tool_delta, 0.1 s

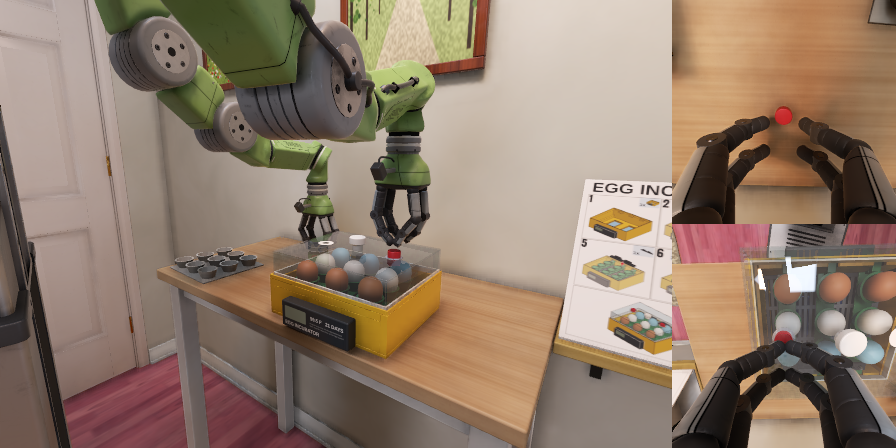R 116 155 603, 0 100 0, -79 0 61, 0, tips 18 -5 147, 18 9 147, -18 8 147, -18 -6 147. L -52 272 964, 1 100 0, -79 1 61, 31, tips 18 23 147, 18 -24 147, -18 -24 146, -18 23 146. Base. Camera 320, 0 21 98, 100 0 0

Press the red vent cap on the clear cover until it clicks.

R500500507t500504498i500493498m500493497r500507497 L500500500500500500499t500500500i500500500m500500500r500500500 B500500500
